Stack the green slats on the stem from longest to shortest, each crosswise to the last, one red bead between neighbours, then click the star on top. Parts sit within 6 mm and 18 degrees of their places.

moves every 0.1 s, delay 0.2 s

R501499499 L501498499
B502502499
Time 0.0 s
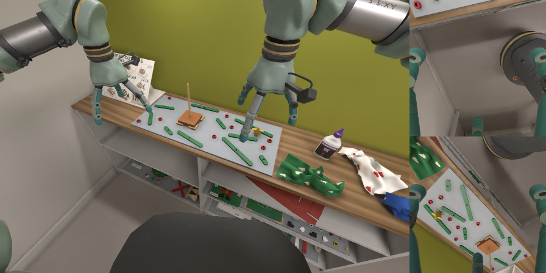C546 R535569332500600500401500510142t500418647i571541647m429541647e598525305 L436580358500600500599500490142t500582647i571459647m429459647e389536307

B507509496
L500499499 B514518492
B522528488
B529536484
B534542481
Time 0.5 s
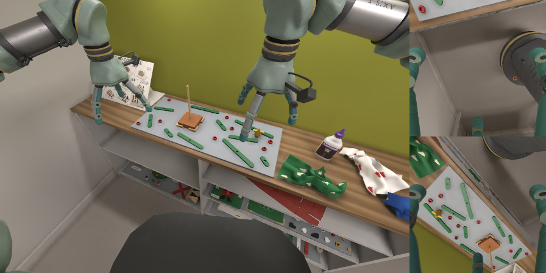C546 R534569333499600500401499510142t500418647i571541647m429541647e597525305 L436579358500600500599500490142t500582647i571459647m429459647e389536307

B538547479
B542551477
B544553476
B544554475
B543553476
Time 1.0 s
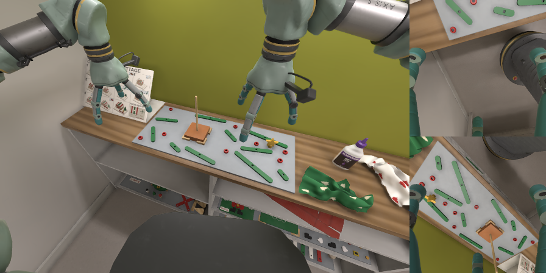C546 R535569332500600500401500510142t500418647i571541647m429541647e599525303 L436580358500600500599500490142t500582647i571459647m429459647e391536304

B541550477
B537545480
B532540482
B526533485
B520525489
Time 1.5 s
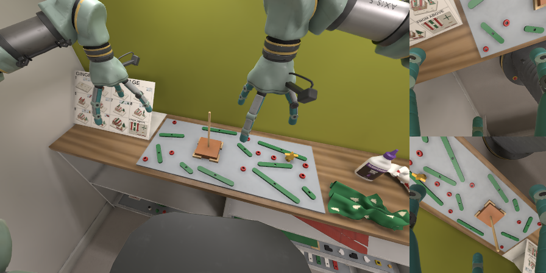C546 R535569332500600499401500510142t500418647i571541647m429541647e600525302 L437580357500600500599500490142t500582647i571459647m429459647e391536304

B512515493
B505507497
hold
hold
hold
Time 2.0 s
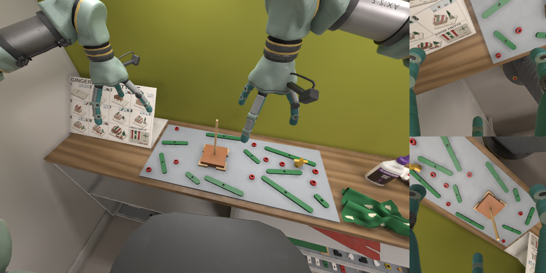C546 R535569331500600500401500510142t500418647i571541647m429541647e599525303 L437580357500600500599500490142t500582647i571459647m429459647e390536306

hold
hold
hold
hold
hold
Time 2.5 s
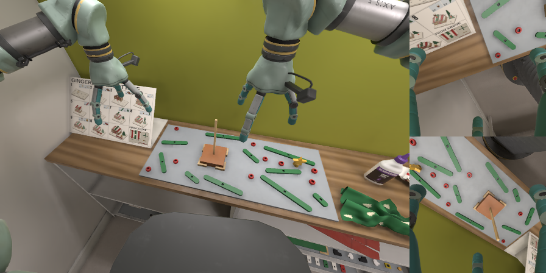C546 R535569332500600500401500510142t500418647i571541647m429541647e598525304 L436580358500600500599500490142t500582647i571459647m429459647e389536307

hold
hold
hold
hold
hold
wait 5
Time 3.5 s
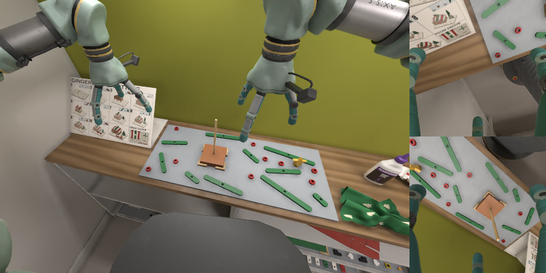C546 R535569332500600500401500510142t500418647i571541647m429541647e598525305 L436580358500600500599500490142t500582647i571459647m429459647e389536307

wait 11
R505498502t500508500i493496500m507496500
R511498507t500512500i490494500m510494500
R522502515500499500500t500511500i490494500m510494500
R530510522500497500500t500508499i491495499m509495499
R536526527500491500500t500506500i491495500m509495500
R538543528500484500500t500505500i491495500m509495500
R537555528501475500500t500506500i490494500m510494500
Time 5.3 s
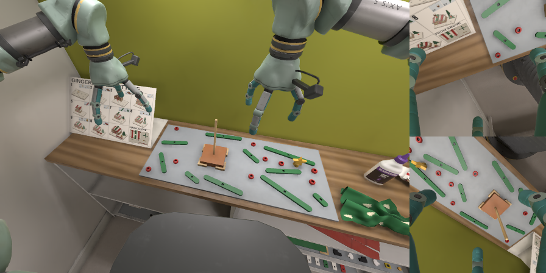C546 R541570337500600499400500509117t500433647i557533647m443533647e600525303 L436580358500600500599500490142t500582647i571459647m429459647e389536307

R536562526501469500500t500507500i490494500m510494500
R535564526501464500500t500508500i490494500m510494500
R534564525501463500500t500508500i490494498m510494498
R534564525501462500500t500508500i490494494m510494494
R534565525501462500500t500508500i490494490m510494490
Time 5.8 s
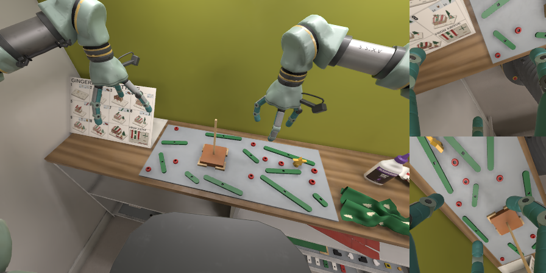C546 R554592348500600500404500473088t500443647i543525647m457525647e607536302 L436580358500600500599500490142t500582647i571459647m429459647e389536307

R534565525501462500500t500508500i489494488m511494488
R533565524500462500500t500511494i491495491m509495491
R528562521501463500500t500512491i496498495m504498495
R522557516501465500500t500512489i497499499m503499499
R514545509501471500500t500511492i499500500m501500500
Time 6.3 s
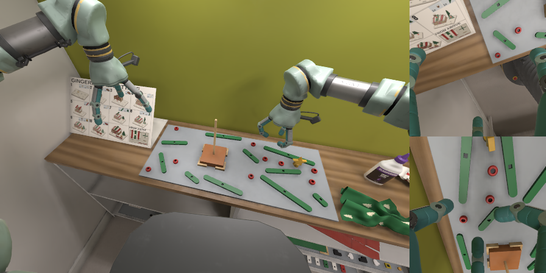C546 R567617358500600499429499430053t500458644i527515633m473515633e610549302 L436580358500600500599500490142t500582647i571459647m429459647e389536307

R507532504501479499500t500509499i493496497m507496497
R503518500501487499500t500496503i499499500m501499500
Rt500498499
R500502499t500501495
Rt500505496
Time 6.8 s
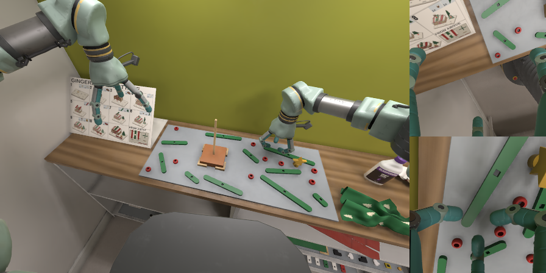C546 R572633362500600500455500411040t500468638i522513632m478513632e608558303 L436580358500600500599500490142t500582647i571459647m429459647e389536307

Rt500505497i493496496m507496496
Rt500501500i501500500m499500500
Ri502501501m498501501
hold
R500498498
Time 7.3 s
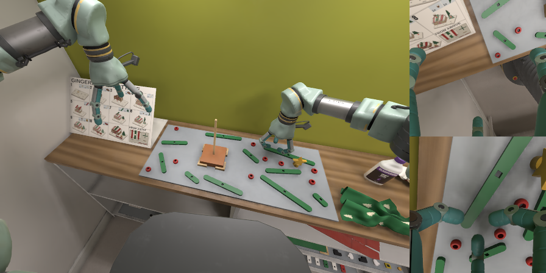C546 R572633362500600500456500410036t500472632i522512631m478512631e608558303 L436580358500600500599500490142t500582647i571459647m429459647e389536307

R500497498
hold
hold
hold
hold
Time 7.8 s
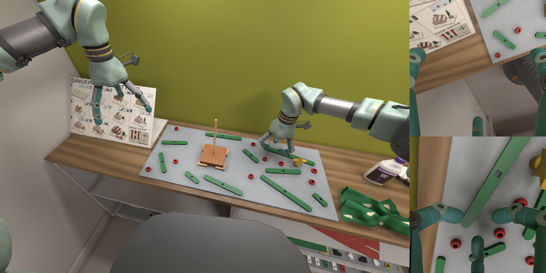C546 R572633362500600500456500410041t500471633i524514633m476514633e608558303 L436580358500600500599500490142t500582647i571459647m429459647e389536307

R500507499
R500515499500500501500
R500520499
R501520499
R500516499
R500511499500500500500
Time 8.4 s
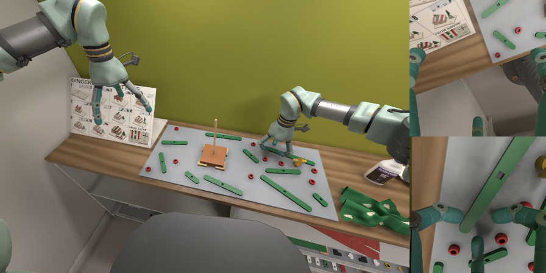C546 R571637362500600500456500410041t500471633i524514633m476514633e608560303 L436580358500600500599500490142t500582647i571459647m429459647e389536307

hold
hold
hold
hold
R501501498t500509500i493496500m507496500
R502501498t500502499i498499499m502499499
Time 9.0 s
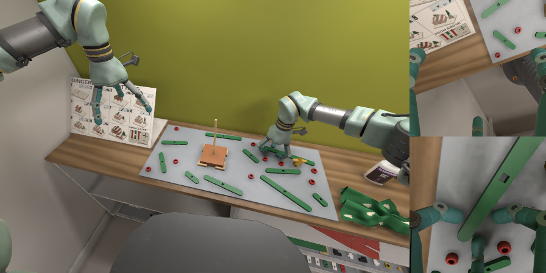C546 R571641362500600500456500410041t500471633i525514632m476514633e607563303 L436580358500600500599500490142t500582647i571459647m429459647e389536307

Rt500504498i495497497m505497497
Rt500506497i492495496m508495496
Ri492495496m509495496
Rm506496497
Rt500505498i495497498m505497498
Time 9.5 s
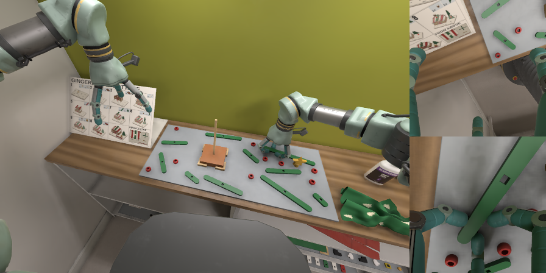C546 R572641362500600500456500410025t500478631i517510630m483510630e608563303 L436580358500600500599500490142t500582647i571459647m429459647e389536307

Rt500506498m504496498
Rt500507498i496496499
Ri496495498m504495498
R500495499t500507497
R499490499500499500500
R499480500499497500500
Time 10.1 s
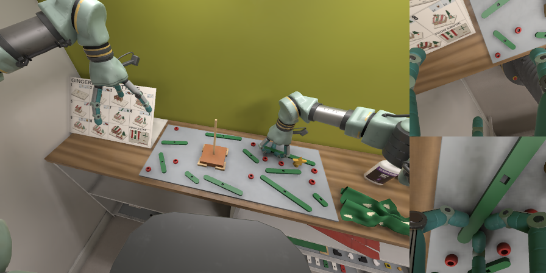C546 R572641362500600500456500410020t500479631i514510630m486510630e608563303 L436580358500600500599500490142t500582647i571459647m429459647e389536307

R499469500499495501500
R499455500498492501500
R496444500497490501500
R485437502497489501500
R472435505496489501500
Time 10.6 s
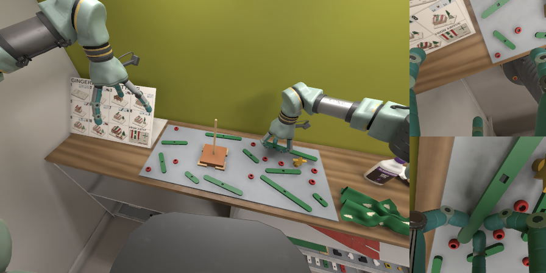C546 R572631362499600499461498408019t500479632i513510630m487510630e608558303 L436580358500600500599500490142t500582647i571459647m429459647e389536307

R459437507497490501500
R450440508497491501500
R443445504
R439450500499496500500
R435455495499498500500
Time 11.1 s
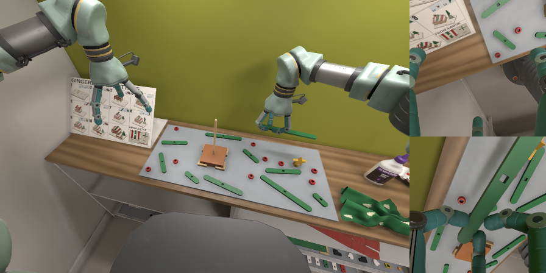C546 R559608364498600494474494404019t500479632i513510630m487510630e600544308 L436580358500600500599500490142t500582647i571459647m429459647e389536307

R433458491
R431462488
R430465485
R430467484
R430469482
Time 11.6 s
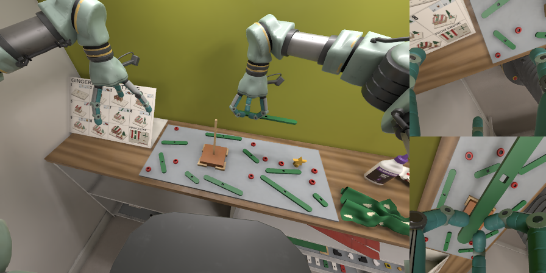C546 R534591362499600493477493403019t500479632i513510630m487510630e583533313 L436580357500600500599500490142t500582647i571459647m429459647e389536307

R429470481
R429474481500500501500
R436482483
R446493485
R464504489
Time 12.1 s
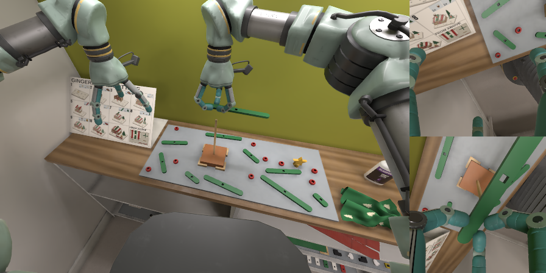C546 R506580356498600493477493403019t500479632i513510630m487510630e564526315 L436580358500600500599500490142t500582647i571459647m429459647e389536307

R481511493
R493511497
hold
hold
hold
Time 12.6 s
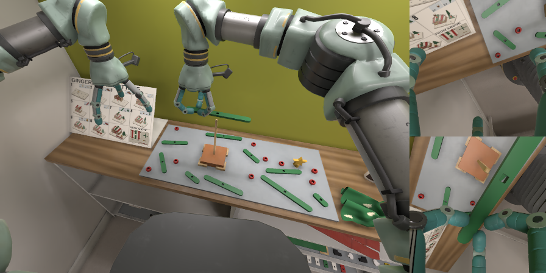C546 R494582353498600493477493403019t500479632i513510630m487510630e553527316 L437580358500600500599500490142t500582647i571459647m429459647e390536307

R501499498
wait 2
R502504502501500499500
R501509506502500498500
R501513507
R500514506502500498500
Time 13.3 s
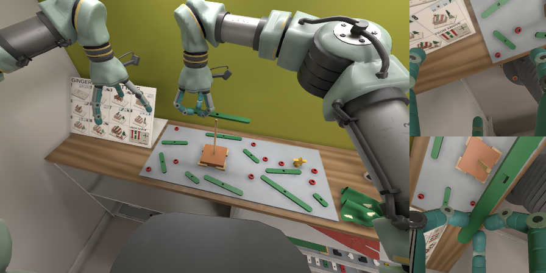C546 R494583353498600493477493403019t500479632i513510630m487510630e553527316 L436580358500600500599500490142t500582647i571459647m429459647e389536307

R501513503502500499500
R501511501
R501510499
R501510499
hold
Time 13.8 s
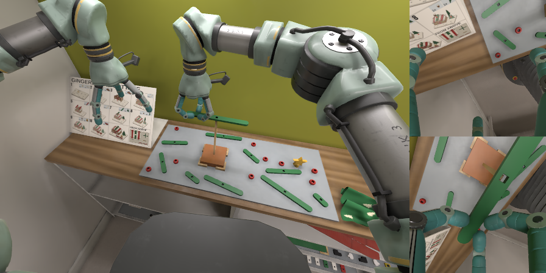C546 R494588356500600495477496403019t500479632i513510630m487510630e551530317 L437580358500600500599500490142t500582647i571459647m429459647e390536307

hold
R501501498
hold
hold
hold
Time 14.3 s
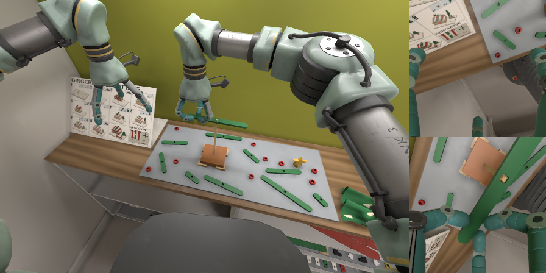C546 R494591356500600496477496403019t500479632i513510630m487510630e552532317 L437580358500600500599500490142t500582647i571459647m429459647e390536307

hold
hold
R502499498
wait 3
R502504498
R502511498
R501524498
R501537499
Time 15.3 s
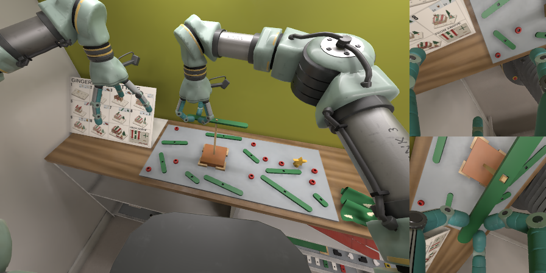C546 R494592356500600496477496403019t500479632i513510630m487510630e552532317 L437580358500600500599500490142t500582647i571459647m429459647e390536307

R501550499
R501559499e500544506
R501564498i498495498m502494497e499548505
R501566498
R501562498
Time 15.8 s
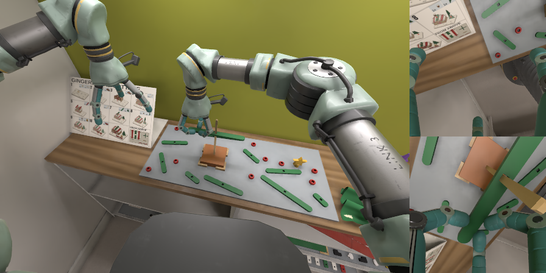C546 R494609356500600495477496403019t500479632i513510630m487510630e553542319 L437580358500600500599500490142t500582647i571459647m429459647e390536307

R501556498
R501543498
R501530498
R501516499
hold
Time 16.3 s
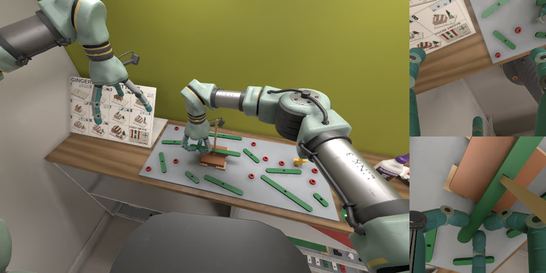C546 R494630355500600495477496403019t500479632i513510630m487510630e552557320 L437579357500600500599500490142t500582647i571459647m429459647e390535307

hold
hold
hold
R501500498t500506497i499496499m502496498 L507498497t500496500i496502500m504502500
Rt500502499i500499499m501498499 L514496495500498500500t500488500i489506500m511506500
Rt500499500i501500500m499500500 L528493492500494500500t500488500i490506500m510506500
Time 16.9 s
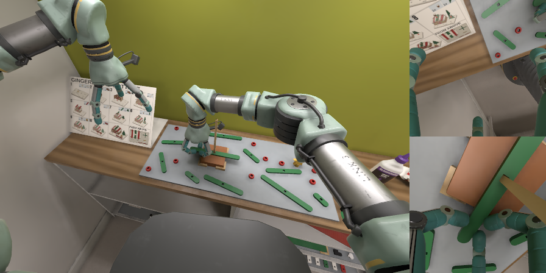C546 R494633356500600496477496403019t500479632i513510630m487510630e552560320 L437579358500600500599500490142t500582647i571459647m429459647e390535307

R501499499t500498500i502501500m498501500 L536494487500488500500t500490500i491506500m509506500
R497494500t500496500i503502500m496502500 L520506480500482500500t500494500i491506500m509506500
R491488501t500496500i504502500m496502500 L493522472500478500500t500495500i490506500m510506500
R478479501t500495500i508504501m492503501 L466534469500476500500t500495500i490505500m510505500
R466474496i508503502m493503502 L451541468500475500500t500494500i490505500m510505500
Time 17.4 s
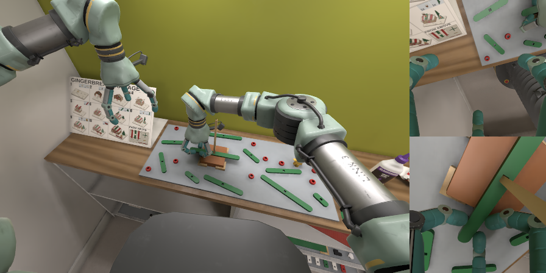C546 R494633356500600495477496403025t500476632i515511630m485511630e551561320 L445579353500600500600500503113t500566647i555468647m445468647e393535310

R459481479m494502502 L450546470500478500500t500492500i490505500m510505500
R462494459i504501501 L457551472500482500500t500492500i490506500m510506500
R483504443500501500500i502500501m498500501 L482555479500489500500t500491500i490506496m510506496
R510508437500503500500t500500501 L509555488t500491499i490506491m510506491
R538506441501507501500e556509503 L536549498t500492499i489506487m511506487
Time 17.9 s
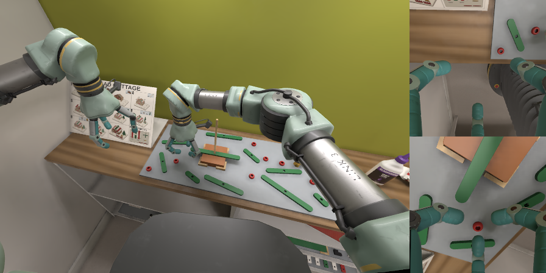C546 R482628349501600496477496403039t500472632i523514632m477514632e543557319 L429597343500600500595500532084t500556647i541476647m459476647e378547298

R558503448501511501500e569511500 L555542506500499501500t500489496i490506490m510506490
R569500455501514501500e578509495 L565534511t500488492i492505494m508505494
R575498461501515500500 L569530514t500488490i497502498m503502498
R576498465501516500500 L570528514t500488490i497502499m503502499
R577497467500516500500 L569528514t500491494i499500499m501500499
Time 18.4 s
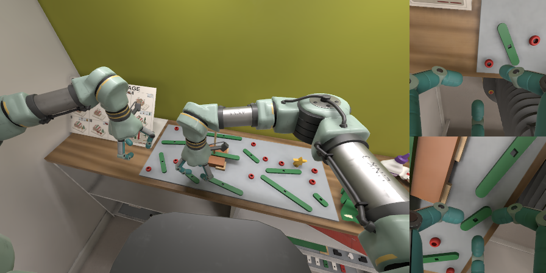C546 R497630329499600497466497406040t500472633i524514633m476514633e563560320 L443615343499600500594501535048t500538641i525486633m475486633e383558303

R578497470500517499500 L561531512t500495501i493504497m507504497
R579497472500517499500 L551532510t500506504i499500500m501500500e545527523
R580497474501517499500 L533529506t500502499e529526512
R580498475501516499500 L518523503t500499496
R580498477501514499500 L507514501t500496497
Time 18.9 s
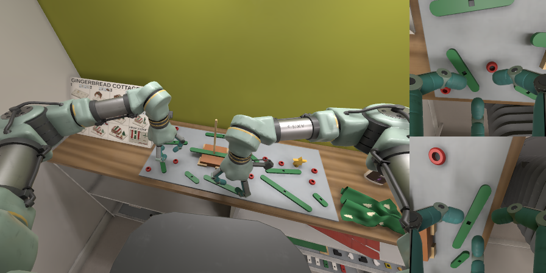C546 R527630318499600499446498416040t500472633i524514633m476514633e593561312 L466627349499600500594501535038t500532637i521488632m479488632e402567318

R580498479501512499500 L502507499m499500500
R581498481 Lt500497499i499501499m501501499
R580499482 Li501500500m499500500
R575501483500502500500
R565504485
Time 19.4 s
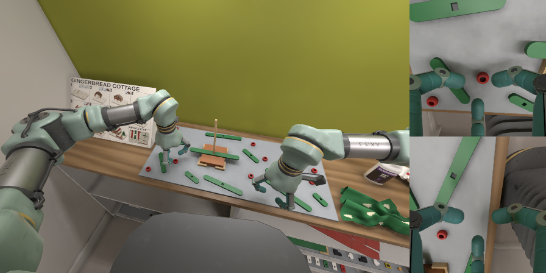C546 R558629310500600500433500426040t500472633i524514633m476514633e621559292 L469632349500600500594500535037t500528633i522487632m478487632e406572319

R546508489
R527512493
R512510496
hold
R501501499500500499500
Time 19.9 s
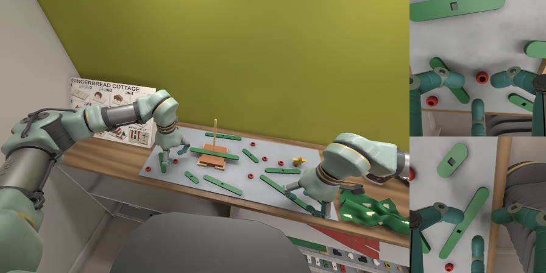C546 R578632306499600500432499427040t500472633i524514633m476514633e637558270 L469632350500600500594500535038t500527632i523487632m477487632e406572319

hold
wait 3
R499499500
R497499501e498498505 L499498499
Re497497506
hold
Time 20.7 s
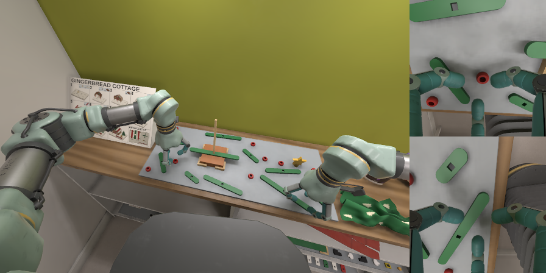C546 R579633306500600500432500427040t500472633i524514633m476514633e637559269 L469632350500600500594500535038t500527632i523487632m477487632e406572319

hold
hold
hold
L499506500
L498513500
L498518500
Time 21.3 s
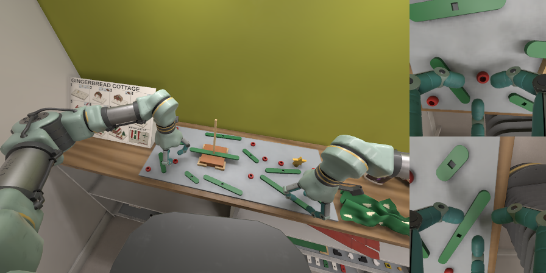C546 R579633306500600500432500427040t500472633i524514633m476514633e637558270 L469632350500600500594500535038t500527632i523487632m477487632e406572319

L499518499
L499514499
L500510499
hold
hold
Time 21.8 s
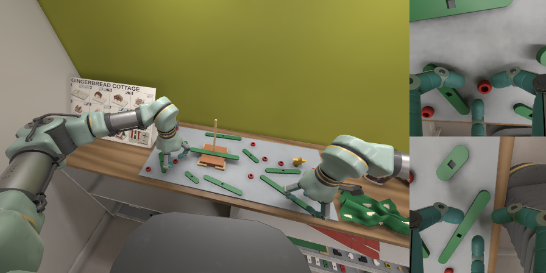C546 R579633306500600500432500427040t500472633i524514633m476514633e637558270 L469638350500600500594500535038t500527632i523487632m477487632e406575318

L499500499
hold
hold
L499500499t500492500i493504500m507504500
Lt500489500i490506500m510506500
L500501499t500501500i499501499m501501499
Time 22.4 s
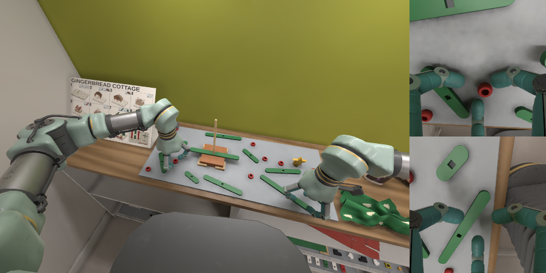C546 R579633306500600500432500427040t500472633i524514633m476514633e637558270 L469640350500600500594500535037t500526632i523487632m477487632e406576318

Lt500500499i498501498m502501498
Lt500500499
Li498501499m503501499
Lt500498501i499501502m501501502
Lt500496501i498501502m502502502
